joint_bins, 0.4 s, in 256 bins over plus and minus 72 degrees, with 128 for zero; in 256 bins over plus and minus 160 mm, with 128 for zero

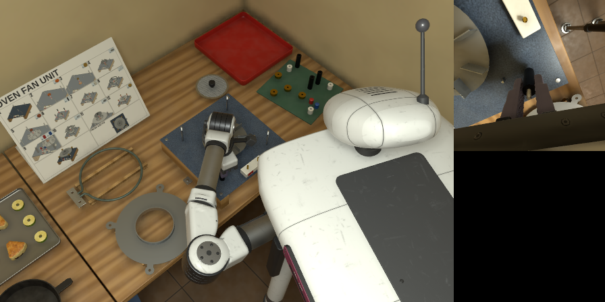R joints -111 98 79 140 76 90 53, 476 194 111, 1 0 -100, -99 -13 -1, 17. Torso joints 642. Base. Camera -236 426 1311, 53 -18 -83, -32 -95 0

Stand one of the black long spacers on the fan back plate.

128 128 128 128 128 128 128 74 128 128 128 128
